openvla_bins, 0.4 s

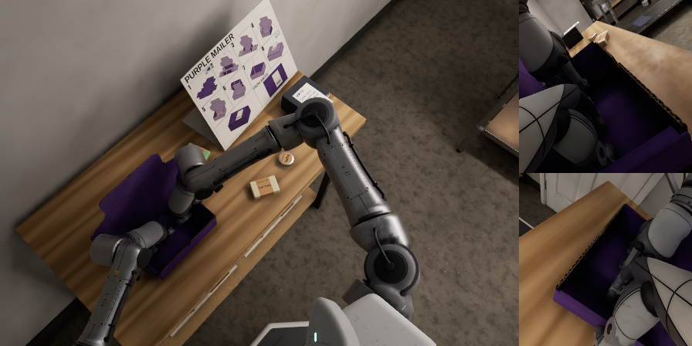R -197 110 1345, 18 21 96, -63 77 -5, 22, tips 15 22 122, 18 73 123, 7 47 73, -11 45 65. L -296 219 1331, -2 43 90, -66 67 -34, 12, tips 17 -30 119, 18 -70 120, 7 -47 79, -11 -44 70. Base. Camera 1303, 2 -43 -90

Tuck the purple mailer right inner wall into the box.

128 130 134 138 136 125 22 128 126 128 127 129 128 128 128 127 128 128 128 128 128 128 128 128 128 48 128 128 128 128 128 128 128 128 128 128 128 128 128 128 128
